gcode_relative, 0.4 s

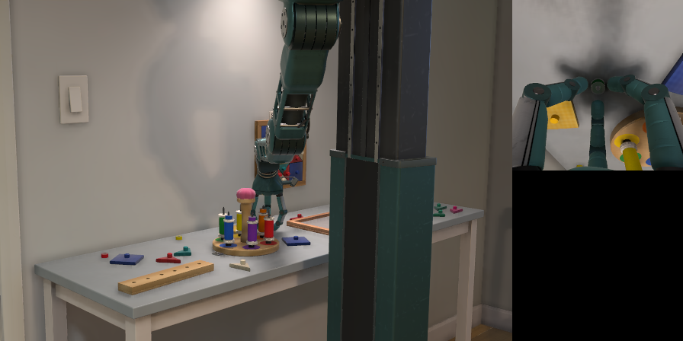R -148 -511 27, 0 0 -100, 55 84 0, 30, tips 0 -23 152, 20 12 152, -20 12 153. Base. Camera 916 1154 481, -52 -84 -15, -85 52 1

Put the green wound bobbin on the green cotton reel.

G91 G1 X0.1 Y-0.4 Z-12.5 A-0.3 B-0.4 C0.0 S20.6
M100 (thumb) 0.0 4.2 0.0
M100 (index) -4.2 -1.9 0.0
M100 (middle) 5.2 -3.0 0.0
